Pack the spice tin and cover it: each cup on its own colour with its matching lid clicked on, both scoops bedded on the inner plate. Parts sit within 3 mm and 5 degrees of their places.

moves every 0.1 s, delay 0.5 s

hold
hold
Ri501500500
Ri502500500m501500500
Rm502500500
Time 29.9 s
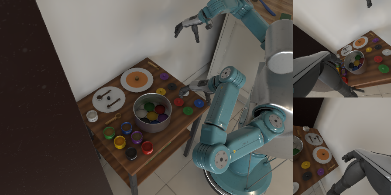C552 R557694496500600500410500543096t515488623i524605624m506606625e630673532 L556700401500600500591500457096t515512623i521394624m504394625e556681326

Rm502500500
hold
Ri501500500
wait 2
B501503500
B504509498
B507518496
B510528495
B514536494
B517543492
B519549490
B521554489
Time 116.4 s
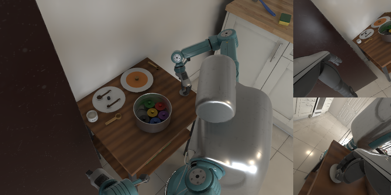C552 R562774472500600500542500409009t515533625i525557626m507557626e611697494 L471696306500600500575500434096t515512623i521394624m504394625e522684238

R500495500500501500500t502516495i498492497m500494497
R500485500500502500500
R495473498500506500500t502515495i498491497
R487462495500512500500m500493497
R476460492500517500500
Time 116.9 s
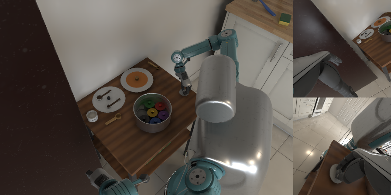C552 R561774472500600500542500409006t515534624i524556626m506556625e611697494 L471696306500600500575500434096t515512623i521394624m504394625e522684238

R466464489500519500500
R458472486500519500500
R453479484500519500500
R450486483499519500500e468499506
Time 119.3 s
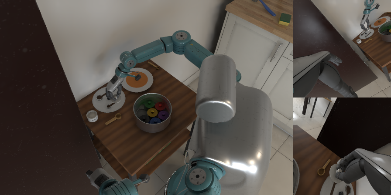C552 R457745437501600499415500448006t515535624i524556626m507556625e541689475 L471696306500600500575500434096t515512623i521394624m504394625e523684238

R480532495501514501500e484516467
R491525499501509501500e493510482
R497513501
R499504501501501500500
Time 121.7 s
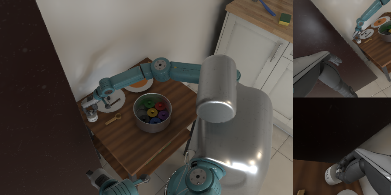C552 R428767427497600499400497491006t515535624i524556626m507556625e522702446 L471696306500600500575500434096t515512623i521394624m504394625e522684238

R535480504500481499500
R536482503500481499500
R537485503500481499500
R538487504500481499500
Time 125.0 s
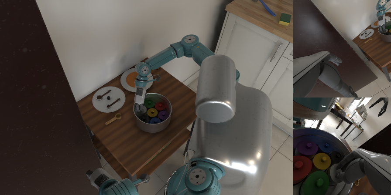C552 R497765434501600498474498403006t515535624i524556626m507556625e562702489 L471696306500600500575500434096t515512623i521394624m504394625e522684238

R500500500t499500500i500499500m500499500
Rt500499500i500501500m500501500
Rt500499500i500502500m500502500
R500500500t500498500i500502500m500503500
R500498500t500497500i500503500m500503500
R500492500t500492500i499510499m500509500
R500485501
R501475505500501500500t500497500i500506500
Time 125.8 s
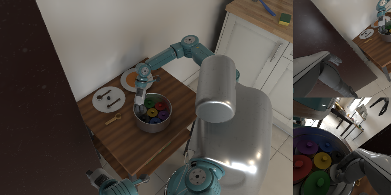C552 R497766434501600498474498403009t515533624i524557626m507557625e562703489 L471696306500600500575500434096t515512623i521394624m504394625e522684238

R502468512500502501500
R506470527501504501500t500501500e518484508
R509479541501506501500e527487510
R510490549501507501500e532494510
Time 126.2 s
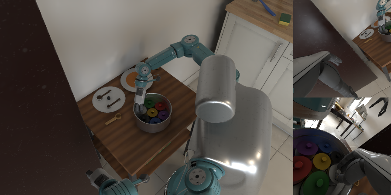C552 R497763434501600498474498403024t515526624i524565625m507565625e562701489 L471696306500600500575500434096t515512623i521394624m504394625e522684238

R511499552502507502500e530499508
R511506552502507502500e528501506
R511509552502507502500e524502504
R511511552502507501500e520502502
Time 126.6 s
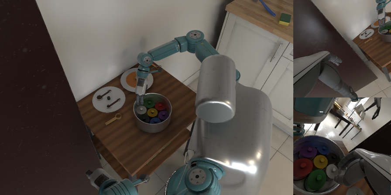C552 R499751445499600499468499405026t515526624i524567626m507567625e570696493 L471696306500600500575500434096t515512623i521394624m504394625e522684238

R511512551502507501500e516502502
R511513551501508502500e515504501
R510513551502508502500e511504501
R510512551502507502500e506502500
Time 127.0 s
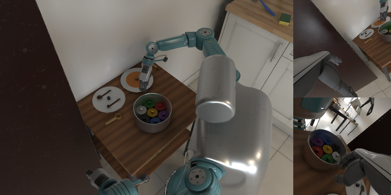C552 R503752467496600501459499409026t515526624i524567626m507567625e582696495 L471696306500600500575500434096t515512623i521394624m504394625e522684238

R511513551502507502500
R510513551502507502500
R511514551502507502500
R510514550502507502500
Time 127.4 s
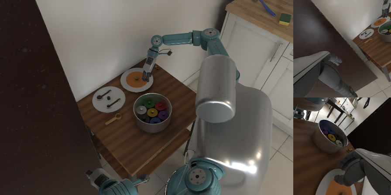C552 R507757486494600503450500413026t515526624i524567626m507567625e587697496 L471696306500600500575500434096t515512623i521394624m504394625e522684238

R510514548502507501500
R508514540502506501500
R506513530502505501500
R503508517
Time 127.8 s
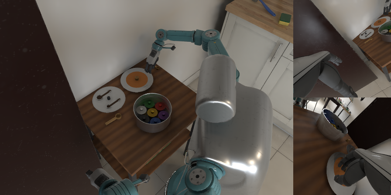C552 R512762508492599506441500419026t515526624i524567626m507567625e589699496 L471696306500600500575500434096t515512623i521394624m504394625e522684238

hold
R500500501
hold
hold
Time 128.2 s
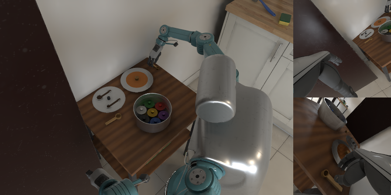C552 R516768526490599508434500425026t515526624i524567626m507567625e582703495 L471696306500600500575500434096t515512623i521394624m504394625e522684238

hold
R499508501500501500500t500503500i500496500m500497500
R498516502t500505500i500494500m500495500
R497518502i500494500m500495500
R498514501t500504500i500494500m500494500
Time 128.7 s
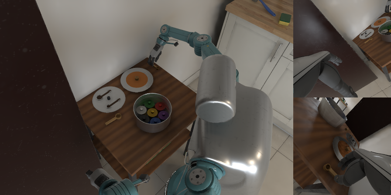C552 R516770529490599510433500426026t515526624i524567626m507567625e579705494 L471696306500600500575500434096t515512623i521394624m504394625e522684238

R499508500t500504500i500494500m500495500
Rt500504500i500493500m500494500
Rt500504500i500493499m500494499
Rt500501499i499497499m500499499
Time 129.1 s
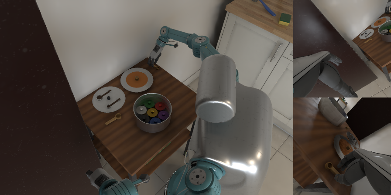C552 R516774530490599510432500426018t515530624i524563626m507563626e577707493 L471696306500600500575500434096t515512623i521394624m504394625e522684238

Rt501506498i499497498m500498498
R501501501t501511497i498496498m499497498
R500492500500502500500t501512497i499494498m499496498
R497483497500505500500e519484508
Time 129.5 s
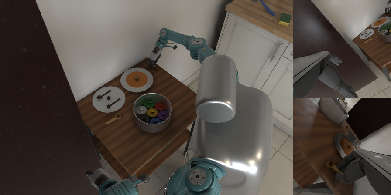C552 R515776530490599509432500426009t515533625i525556626m507557626e573709492 L471696306500600500575500434096t515512623i521394624m504394625e522684238

R491477489500510500500m500495498
R485477479500515500500
R480481473500518500500i498494498
R477487470500519500500
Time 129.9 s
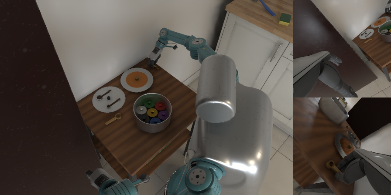C552 R515776530490599509432500426008t515534624i524556626m506557625e573709492 L471696306500600500575500434096t515512623i521394624m504394625e522684238

R475493468500519501500
R475496467499519501500
R475497468499519500500
R475499468499519500500
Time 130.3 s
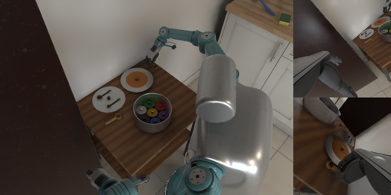C552 R510766523493599512419501442007t515534624i524556626m507557625e587700495 L471696306500600500575500434096t515512623i521394624m504394625e522684238

R475501467500519500500e486494500
R476502468500519500500e481493499
R475501468499519501500
R475501469499519501500
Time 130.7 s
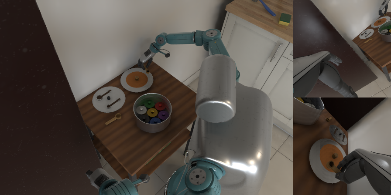C552 R501764511496599513407501463007t515534624i524556626m507557625e590698496 L471696306500600500575500434096t515512623i521394624m504394625e522684238

R475502469500519500500
R475502469500519500500
R475502469500519501500
R475502469500520501500
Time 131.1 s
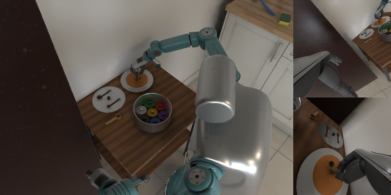C552 R489764496500599514400501493007t515534624i524556626m506557625e582695495 L471696306500600500575500434096t515512623i521394624m504394625e522684238

R475502468500519500500e459503482
R475502469500519500500e458502478
R475502469500519500500
R476503469500519500500
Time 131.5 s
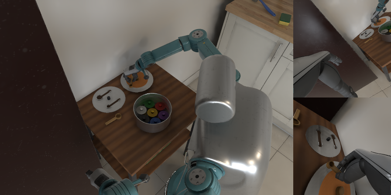C552 R478765482503599513402500520007t515534624i524556626m506557625e568697492 L471696306500600500575500434096t515512623i521394624m504394625e522684238

R476504468500519500500
R476504469500518500500
R478505472500516501500
R482507477500514500500e473505467
